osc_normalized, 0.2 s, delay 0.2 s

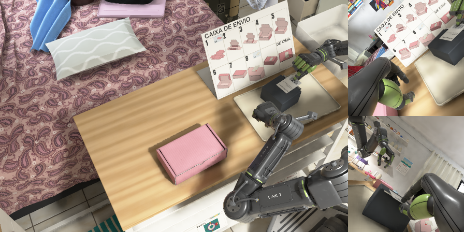R 493 -193 84, 5 83 -55, 2 55 83, 0, tips 15 37 125, 16 55 126, 6 43 74, -10 40 66, -22 39 60. L 401 104 154, 22 -8 -97, -92 31 -24, 10, tips 16 -29 124, 15 -65 125, 6 -44 74, -10 -40 66, -21 -39 59. Base. Camera -71 831 1347, 48 -33 -81, -62 -78 -5

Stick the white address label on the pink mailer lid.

[0.000, 0.000, 0.000, 0.000, 0.000, 0.000, 1.00, 0.006, 0.011, -0.008, 0.006, -0.004, 0.000, 0.000, 0.001, -0.014, 0.000, 0.000, -0.014, 0.000, 0.007, -0.011, 0.000, 0.000, 0.000, 0.000, 0.000, 0.000, 0.78, 0.000, 0.000, 0.000, 0.000, 0.000, 0.000, 0.000, 0.000, 0.000, 0.000, 0.000, 0.000, 0.000, 0.000, 0.000, 0.000, 0.000, 0.000]
